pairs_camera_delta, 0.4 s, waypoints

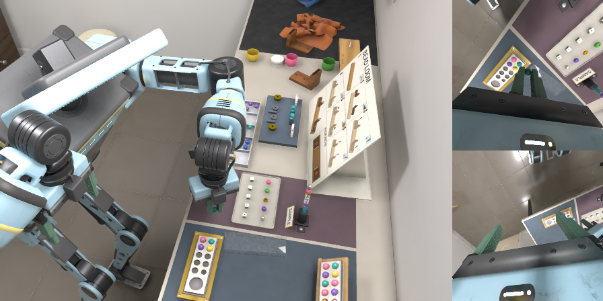R -294 120 834, -1 68 73, 42 -67 62, 110. L -29 147 1102, 0 68 74, 94 -25 24, 14. Base. Camera 1031, 0 -68 -73

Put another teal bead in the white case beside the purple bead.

R: position x=+0 y=-1 z=-1 rotation rx=+0.0 ry=+0.1 rz=-0.1 | L: position x=-38 y=+84 z=-8 rotation rx=-0.4 ry=+0.2 rz=+0.0 grip=-4 | base forward=+0 left=+0 turn_left=+0.0
